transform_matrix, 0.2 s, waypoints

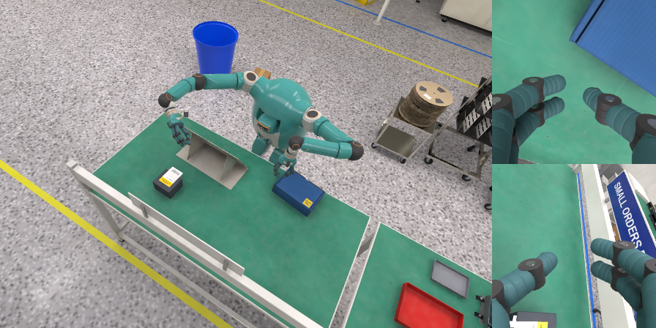R 673 -141 348, 28 86 -42, 74 9 67, 30, tips 0 -24 145, 12 23 147, -12 23 146. L 401 288 201, 19 1 -98, -49 87 -8, 16, tips 0 17 146, 12 -16 146, -12 -16 147. Base. Camera 1261 580 1464, -50 -30 -81, -63 77 10
right matrix: -0.615 0.738 0.278 0.673 0.495 0.087 0.864 -0.141 0.613 0.669 -0.419 0.348; gripper: 0.030; thumb: 0.000 -0.024 0.145; index: 0.012 0.023 0.147; middle: -0.012 0.023 0.146
left matrix: -0.852 -0.489 0.190 0.401 -0.495 0.869 0.014 0.288 -0.172 -0.082 -0.982 0.201; gripper: 0.016; thumb: 0.000 0.017 0.146; index: 0.012 -0.016 0.146; middle: -0.012 -0.016 0.147
base: 0.000 0.000 0.000

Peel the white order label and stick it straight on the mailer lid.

right matrix: -0.616 0.737 0.278 0.673 0.495 0.088 0.864 -0.141 0.613 0.670 -0.419 0.347; index: 0.012 0.023 0.146
left matrix: -0.851 -0.489 0.190 0.401 -0.496 0.868 0.014 0.290 -0.172 -0.082 -0.982 0.201; index: 0.012 -0.016 0.147
base: 0.010 -0.029 0.002
